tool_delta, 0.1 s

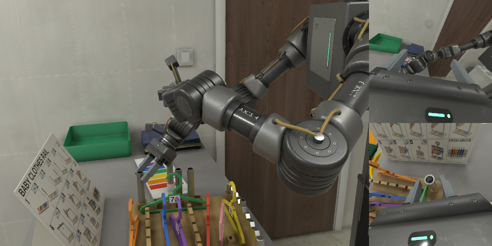R -151 492 1021, -65 68 -34, -47 0 89, 46. L 1 198 942, 4 8 100, 99 -12 -3, 110. Base. Camera 1472, -1 30 95, 100 3 0

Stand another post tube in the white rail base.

R499500516500500500500 L500500500 B500500500
